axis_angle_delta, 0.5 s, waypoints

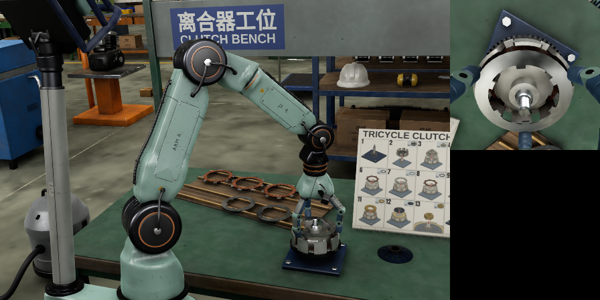R 263 -313 103, -1 1 -100, 3 100 1, 106, tips 0 -63 147, 53 29 147, -52 30 147. Base. Camera -947 -559 772, 87 35 -34, 35 -93 -7

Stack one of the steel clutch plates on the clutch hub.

position: 0.0 0.0 -0.2; rotation: -0.96 -0.22 -0.16 0.3; gripper: 10.9; thumb: 0.0 -0.2 0.0; index: 0.1 0.1 0.0; middle: -0.3 0.0 0.0
base: 0.0 0.0 0.0
